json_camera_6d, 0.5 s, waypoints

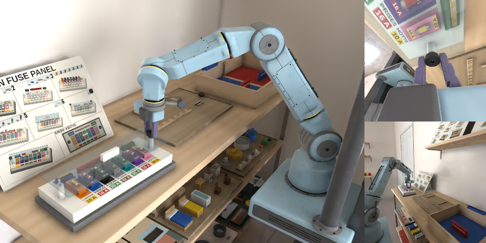R -89 36 1138, -5 88 47, -65 -38 66, 27. Base. Camera 677, 5 -88 -47
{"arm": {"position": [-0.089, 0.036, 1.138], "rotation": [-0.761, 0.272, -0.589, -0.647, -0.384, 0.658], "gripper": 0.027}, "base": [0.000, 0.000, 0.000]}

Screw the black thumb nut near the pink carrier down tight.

{"arm": {"position": [-0.104, 0.036, 1.137], "rotation": [-0.919, -0.221, 0.327, 0.391, -0.410, 0.824], "gripper": 0.000}, "base": [0.000, 0.000, 0.000]}
